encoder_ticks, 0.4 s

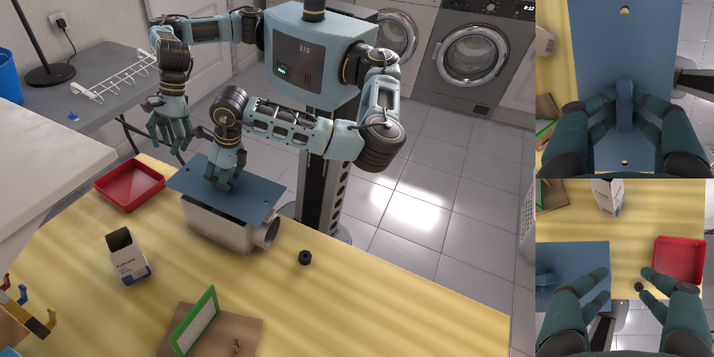R joints 93 29 -81 96 -103 88 -38, 539 -59 224, 33 9 -94, 26 -97 0, 41, tips 19 -29 131, 19 28 131, -19 29 131, -19 -29 131. L joints 82 38 -73 97 88 -93 73, 499 109 183, 4 -16 -99, -97 -26 0, 14, tips 19 14 130, 19 -15 131, -19 -15 131, -19 15 130. Torso joints 768. Base. Camera 840 606 756, -51 -51 -69, -71 71 -1
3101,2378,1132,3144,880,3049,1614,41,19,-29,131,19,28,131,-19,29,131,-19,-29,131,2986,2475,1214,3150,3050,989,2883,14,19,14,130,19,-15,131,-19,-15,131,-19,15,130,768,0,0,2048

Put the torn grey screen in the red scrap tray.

3101,2378,1132,3145,880,3049,1614,39,19,-26,131,19,27,131,-19,26,131,-19,-24,131,2990,2481,1216,3152,3055,985,2880,0,19,-5,121,19,15,114,-19,15,114,-19,-14,114,768,0,0,2048
